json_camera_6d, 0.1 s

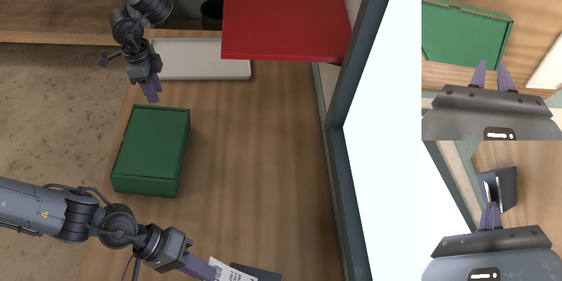R -6 264 837, 79 52 31, -55 41 73, 0. L -147 -124 1111, 21 64 74, 13 -77 63, 28. Base. Camera 937, 0 -64 -77
{"right": {"position": [-0.006, 0.264, 0.837], "rotation": [-0.254, 0.749, -0.613, -0.553, 0.407, 0.727], "gripper": 0.000}, "left": {"position": [-0.147, -0.124, 1.111], "rotation": [-0.970, 0.037, 0.239, 0.126, -0.766, 0.630], "gripper": 0.028}, "base": [0.000, 0.000, 0.000]}

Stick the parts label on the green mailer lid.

{"right": {"position": [-0.025, 0.234, 0.816], "rotation": [-0.237, 0.752, -0.615, -0.556, 0.415, 0.721], "gripper": 0.000}, "left": {"position": [-0.148, -0.124, 1.111], "rotation": [-0.970, 0.037, 0.239, 0.126, -0.767, 0.630], "gripper": 0.028}, "base": [0.000, 0.000, 0.000]}
